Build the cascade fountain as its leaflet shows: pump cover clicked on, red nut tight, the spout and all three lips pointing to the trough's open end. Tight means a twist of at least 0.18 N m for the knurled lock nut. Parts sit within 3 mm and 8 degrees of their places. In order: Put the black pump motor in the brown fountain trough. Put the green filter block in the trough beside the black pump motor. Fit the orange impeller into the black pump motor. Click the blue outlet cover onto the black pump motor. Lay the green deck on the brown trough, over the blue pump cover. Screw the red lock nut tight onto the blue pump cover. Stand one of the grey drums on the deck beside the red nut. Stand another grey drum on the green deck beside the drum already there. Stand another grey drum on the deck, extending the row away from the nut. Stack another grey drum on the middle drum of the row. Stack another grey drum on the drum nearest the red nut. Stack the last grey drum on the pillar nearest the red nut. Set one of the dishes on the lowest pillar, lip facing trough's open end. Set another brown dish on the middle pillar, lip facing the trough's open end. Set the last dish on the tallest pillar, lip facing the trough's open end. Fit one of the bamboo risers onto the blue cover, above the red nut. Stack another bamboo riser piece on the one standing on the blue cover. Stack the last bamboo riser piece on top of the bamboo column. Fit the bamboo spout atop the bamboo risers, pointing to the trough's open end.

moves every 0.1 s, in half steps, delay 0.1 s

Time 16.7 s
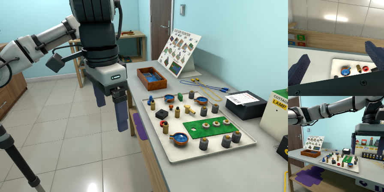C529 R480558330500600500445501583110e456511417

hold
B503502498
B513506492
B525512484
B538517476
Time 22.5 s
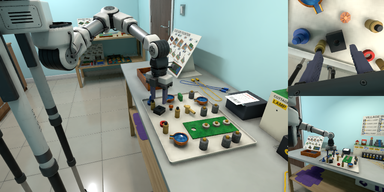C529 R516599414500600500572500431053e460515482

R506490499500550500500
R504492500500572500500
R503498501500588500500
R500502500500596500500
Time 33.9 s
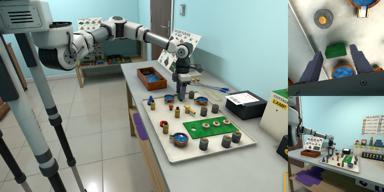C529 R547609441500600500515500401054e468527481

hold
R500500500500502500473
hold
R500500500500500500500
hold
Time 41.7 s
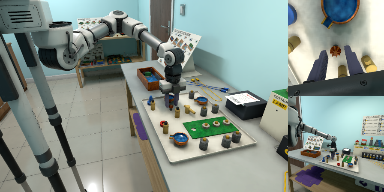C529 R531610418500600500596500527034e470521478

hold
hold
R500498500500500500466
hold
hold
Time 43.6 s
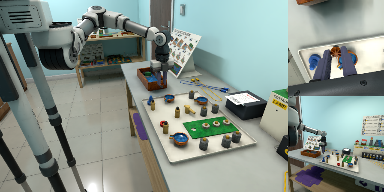C529 R522595455500600500596500527020e443514488

R465488633
R465488633
R467488632
R464488631
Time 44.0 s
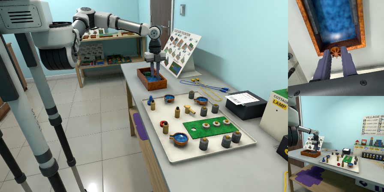C529 R515592487500600500596500527020e425516490

R464490631
R465490633
R468494629
R471516612
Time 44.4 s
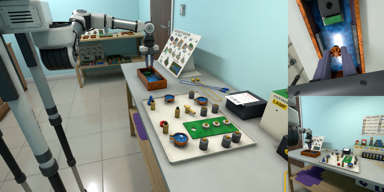C529 R508590515500600500596500527020e421519491

R477540589
R487552555
R496550524
R501530506
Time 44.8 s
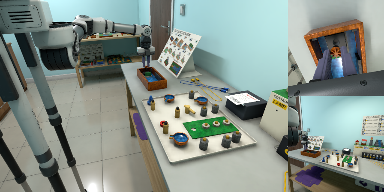C529 R504598528500600500596500527020e422524492

R500512500
hold
hold
R502502499
R502504499
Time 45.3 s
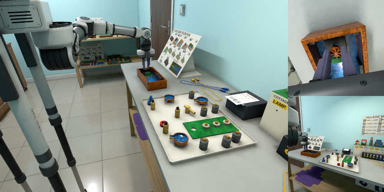C529 R504601528500600500596500527020e422526493

R500508500
R500512500
R500514500
R500514500
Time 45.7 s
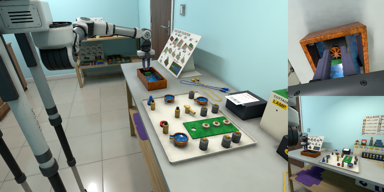C529 R505603528500600500596500527020e423527493

R500514500
R500514500
R500514500
R500514500
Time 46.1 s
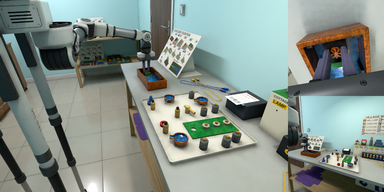C529 R505606528500600500596500528020e423529493

hold
hold
R500504500500500500510
hold
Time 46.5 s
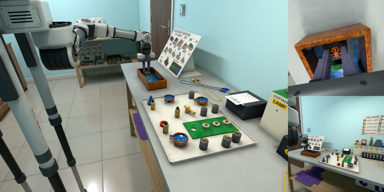C529 R505607528500600500596500528020e423529493

hold
hold
R500494500
R500466500
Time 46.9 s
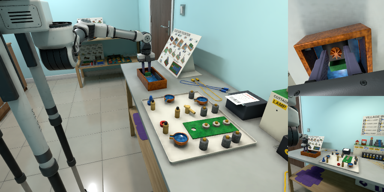C529 R505607528500600500596500528030e423529493

R500432496
R501420466
R505430433e475456490
R506462399e471470492
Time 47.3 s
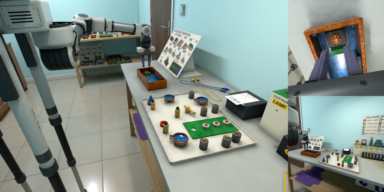C529 R505594524500600501596500528030e421523492

R506492381e477478494
R508506371
R507508369
R508510367
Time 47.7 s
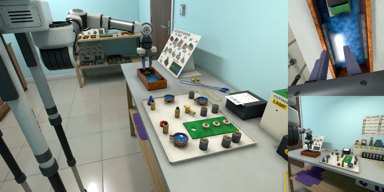C529 R506592499500600501596500528030e416517490

R508510367
R509508369
R507508369
R509510369
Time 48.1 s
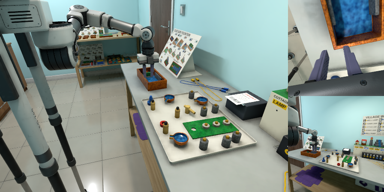C529 R507594467500600501596500528030e422512489

R508510371
R507510378e561498497
R506512390e563504496
R506518417
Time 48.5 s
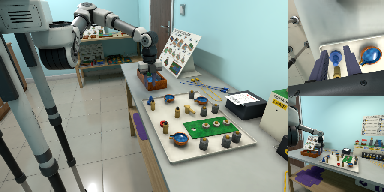C529 R508596444500600501596500528030e431510488

R503520443
R501514470
hold
hold
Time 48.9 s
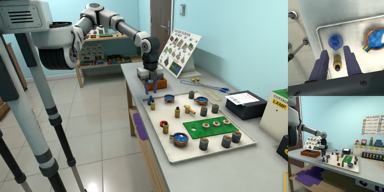C529 R508599434500600500596500528030e441511487

hold
R501518502
R501534502
R500542500
R498542501
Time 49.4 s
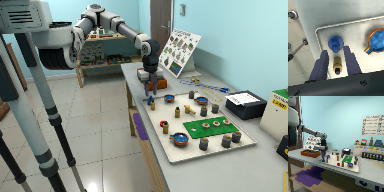C529 R508603434500600500596500527030e441513488

R498534501
R500524500
hold
hold
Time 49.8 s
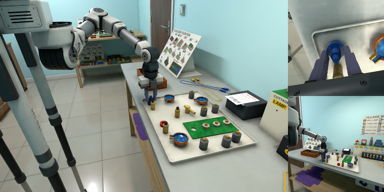C529 R508610434500600500596500527030e443517488

R500500500
R500500500500500500470
hold
hold
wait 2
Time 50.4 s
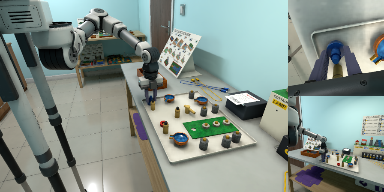C529 R508610434500600500596500527029e444517488

hold
hold
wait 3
R500464500
R501426506
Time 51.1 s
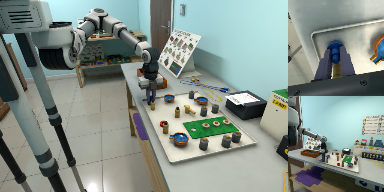C529 R508610434500600500596500527016e443516488

R498414537
R495428572e427494509
R494454606e418532518
R493480626
